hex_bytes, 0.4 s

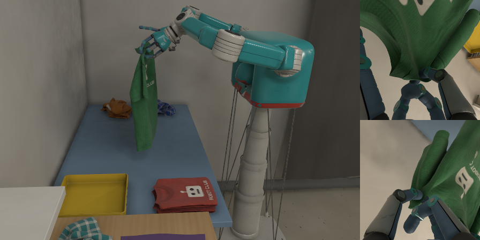R -126 263 1532, -79 62 -2, 1 -1 -100, 0, tips 0 -4 120, -17 0 79, 0 10 124, -98 0 106. L -144 260 1331, -80 60 -3, 60 80 0, 0, tips 0 6 122, 99 0 106, 0 -8 122, 17 0 79. Base. Camera 786, 2 38 92, 100 -4 0

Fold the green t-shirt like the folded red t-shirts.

6487A8AAF7446A7750FFF80080080080080080080080080080080080082A6AA9F797773975EFFF800800800800800800800800800800800800800800800
